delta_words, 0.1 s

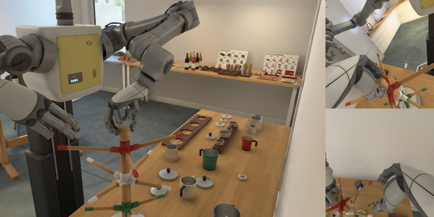R -218 233 517, 35 77 53, 83 1 -56, 58, tips 13 14 134, 26 88 136, 7 88 135, -11 43 71. L -113 330 725, 1 100 0, 91 -1 42, 30, tips 14 -26 134, 25 -70 134, 7 -74 135, -10 -44 62. Base. Camera 727, 1 34 94, 100 -2 0

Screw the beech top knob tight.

R left 2 down 1 near 3 tipaway 0 open 1t500500500i500500500m500500500r500500499 L left 2 near 4 cw 29 close 15t500487497i500502499m499507498r500500499 B500500500
